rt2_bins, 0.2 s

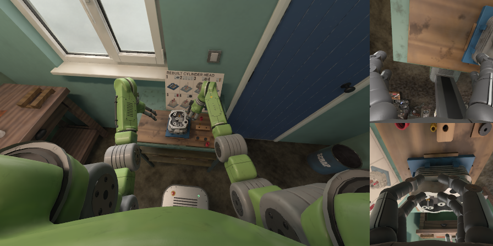R 584 11 138, 1 33 -94, -100 3 0, 21, tips 18 -19 146, 18 19 147, -18 19 147, -18 -18 147. L 508 308 181, 3 1 -100, 16 -99 -1, 126, tips 19 83 142, 18 -82 141, -18 -82 142, -18 82 142. Base. Head 5 58. Camera 103 7 813, 53 5 -85, 9 -100 0

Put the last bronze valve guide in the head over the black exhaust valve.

0 123 108 112 130 130 169 212 128 128 128 128 128 128 128 128 128 128 128 128 128 128 128 128 128 128 0 128 128 128 128 128 128 128 128 128 128 128 128 128 128 128 128 128
